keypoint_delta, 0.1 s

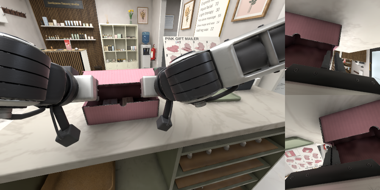R 37 148 333, -16 47 87, -98 -1 -17, 2. L -166 142 277, -15 54 83, -98 -1 -17, 14. Base. Head -12 27. Camera 1122, 0 45 89, 100 0 0

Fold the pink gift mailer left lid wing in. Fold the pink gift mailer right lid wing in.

R500500500495499499504499501 L490476497513525485497524482 B500500500
